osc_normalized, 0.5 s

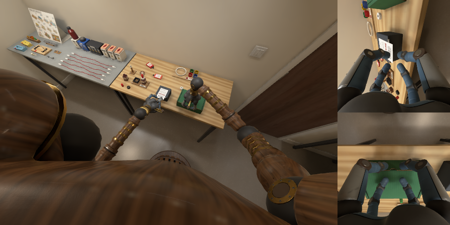R 623 -27 95, 4 0 -100, 79 61 3, 54, tips 0 -35 179, 35 0 179, 1 39 179, -36 0 179. L 588 256 97, 81 -11 -57, -50 -65 -58, 36, tips 0 28 179, 27 0 179, 0 -27 179, -28 0 179. Base. Camera 95 18 944, 43 12 -90, 27 -96 0

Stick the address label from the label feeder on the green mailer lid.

[0.122, -0.233, 0.209, -0.035, -0.306, 0.003, 0.47, 0.000, 0.000, 0.000, 0.000, 0.000, 0.000, -0.004, -0.023, -0.008, 0.000, 0.000, 0.000, 0.000, 0.001, 0.000, 0.000, 0.000, 0.000, 0.63, 0.000, 0.000, 0.000, 0.000, 0.000, 0.000, 0.000, 0.000, 0.000, 0.000, 0.000, 0.000, 0.000, 0.000, 0.000]
